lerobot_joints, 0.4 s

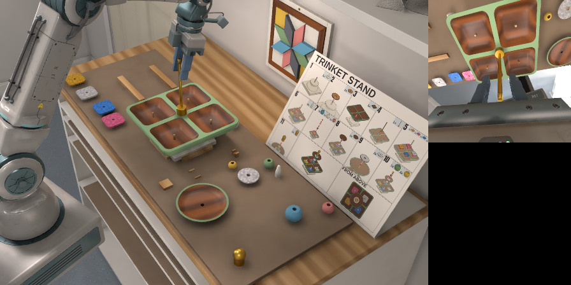R joints 13 27 10 86 1 80 -160, 554 -29 248, -21 11 -97, -39 -92 -1, 36. Torso joints 564. Base. Camera -283 -844 995, 58 49 -65, 64 -77 0
{"j1.pos": 12.9, "j2.pos": 27.3, "j3.pos": 10.4, "j4.pos": 85.8, "j5.pos": 0.7, "j6.pos": 79.9, "j7.pos": -160.3, "grip.pos": 33, "t1.pos": 563.8, "forward.pos": 0.0, "left.pos": 0.0, "turn_left.pos": 0.0}

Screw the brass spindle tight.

{"j1.pos": 13.4, "j2.pos": 19.1, "j3.pos": 12.9, "j4.pos": 95.9, "j5.pos": -4.4, "j6.pos": 65.3, "j7.pos": -172.2, "grip.pos": 33, "t1.pos": 563.7, "forward.pos": -0.2, "left.pos": 0.0, "turn_left.pos": 0.0}
